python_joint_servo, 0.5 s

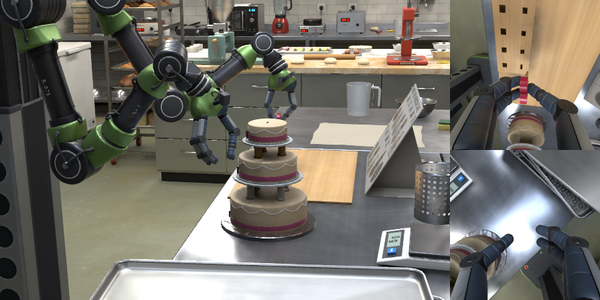R joints 6 8 133 23 -100 129, 520 -250 254, 26 -22 -94, -64 -76 0, 36, tips 0 -27 145, 12 26 147, -12 26 146. L joints 28 21 103 21 -93 161, 559 419 194, -7 -10 -99, 100 -1 -6, 4, tips 0 10 145, 12 -11 146, -12 -10 147. Torso joints 690. Base. Camera 849 -1681 656, -21 94 -26, 98 21 -2
right.servo_j([0.105, 0.132, 2.317, 0.403, -1.754, 2.258])
right.gripper.move(0.036)
right.move_thumb(0.000, -0.027, 0.145)
right.move_index(0.012, 0.026, 0.147)
right.move_middle(-0.012, 0.026, 0.146)
left.servo_j([0.484, 0.372, 1.806, 0.359, -1.629, 2.807])
left.gripper.move(0.004)
left.move_thumb(0.000, 0.010, 0.145)
left.move_index(0.012, -0.011, 0.146)
left.move_middle(-0.012, -0.010, 0.147)
torso.move(0.690)
base.move(0.000, 0.000, 0.000)

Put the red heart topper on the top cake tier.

right.servo_j([0.105, 0.131, 2.318, 0.403, -1.754, 2.258])
right.gripper.move(0.037)
right.move_middle(-0.012, 0.026, 0.147)
left.servo_j([0.502, 0.671, 1.688, 0.379, -1.805, 2.860])
left.gripper.move(0.000)
left.move_thumb(0.000, -0.010, 0.133)
left.move_index(0.012, 0.006, 0.139)
left.move_middle(-0.012, 0.009, 0.138)
